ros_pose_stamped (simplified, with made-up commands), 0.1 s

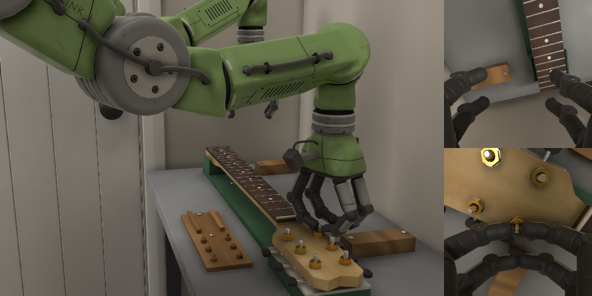R 476 -33 914, 0 0 -100, -45 90 0, 7, tips 18 -12 131, 18 11 131, -18 6 130, -18 -6 130. L 482 413 1014, 0 0 -100, -97 26 0, 66, tips 19 41 146, 18 -41 146, -18 -41 146, -18 41 146. Base. Camera 159 -706 1222, 22 94 -24, 97 -23 0
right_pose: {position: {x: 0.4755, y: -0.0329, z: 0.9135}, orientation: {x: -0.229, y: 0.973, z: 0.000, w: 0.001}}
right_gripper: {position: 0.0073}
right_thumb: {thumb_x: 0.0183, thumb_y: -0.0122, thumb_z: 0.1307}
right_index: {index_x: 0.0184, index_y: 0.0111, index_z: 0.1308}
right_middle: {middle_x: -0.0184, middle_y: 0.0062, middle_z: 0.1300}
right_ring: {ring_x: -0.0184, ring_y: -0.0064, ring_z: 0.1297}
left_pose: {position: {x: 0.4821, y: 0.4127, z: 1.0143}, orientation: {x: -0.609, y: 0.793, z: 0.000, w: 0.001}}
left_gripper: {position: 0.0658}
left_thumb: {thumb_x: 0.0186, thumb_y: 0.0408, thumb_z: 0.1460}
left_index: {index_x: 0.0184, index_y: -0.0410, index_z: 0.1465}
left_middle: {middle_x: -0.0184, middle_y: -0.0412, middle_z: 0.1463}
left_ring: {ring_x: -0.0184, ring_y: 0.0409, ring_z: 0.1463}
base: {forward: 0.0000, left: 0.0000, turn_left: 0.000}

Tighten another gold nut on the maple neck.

right_pose: {position: {x: 0.4758, y: -0.0349, z: 0.9129}, orientation: {x: -0.191, y: 0.982, z: 0.000, w: 0.000}}
right_gripper: {position: 0.0000}
right_thumb: {thumb_x: 0.0183, thumb_y: -0.0075, thumb_z: 0.1286}
right_index: {index_x: 0.0184, index_y: 0.0030, index_z: 0.1276}
right_middle: {middle_x: -0.0184, middle_y: 0.0015, middle_z: 0.1272}
right_ring: {ring_x: -0.0184, ring_y: -0.0014, ring_z: 0.1267}
left_gripper: {position: 0.0665}
left_thumb: {thumb_x: 0.0186, thumb_y: 0.0409, thumb_z: 0.1461}
left_index: {index_x: 0.0184, index_y: -0.0418, index_z: 0.1465}
left_middle: {middle_x: -0.0184, middle_y: -0.0420, middle_z: 0.1463}
left_ring: {ring_x: -0.0184, ring_y: 0.0418, ring_z: 0.1463}
base: {forward: 0.0002, left: 0.0001, turn_left: 0.000}
